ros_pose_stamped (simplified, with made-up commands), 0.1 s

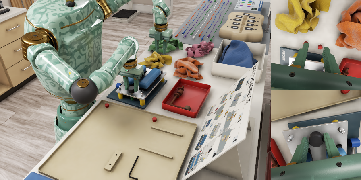R 412 -54 79, 0 0 -100, -100 0 0, 36. L 434 257 130, -1 1 -100, 100 -6 -1, 34. Base. Camera 882 -894 737, -39 72 -57, 90 44 -6
right_pose: {position: {x: 0.4121, y: -0.0543, z: 0.0793}, orientation: {x: 0.705, y: -0.709, z: 0.001, w: 0.001}}
right_gripper: {position: 0.0358}
left_pose: {position: {x: 0.4341, y: 0.2575, z: 0.1295}, orientation: {x: -0.730, y: -0.684, z: 0.001, w: 0.009}}
left_gripper: {position: 0.0336}
base: {forward: 0.0000, left: 0.0000, turn_left: 0.000}

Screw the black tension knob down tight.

right_pose: {position: {x: 0.4111, y: -0.0545, z: 0.0828}, orientation: {x: 0.760, y: -0.650, z: 0.005, w: 0.000}}
left_pose: {position: {x: 0.4341, y: 0.2575, z: 0.1296}, orientation: {x: -0.730, y: -0.684, z: 0.001, w: 0.009}}
base: {forward: 0.0000, left: 0.0002, turn_left: 0.000}
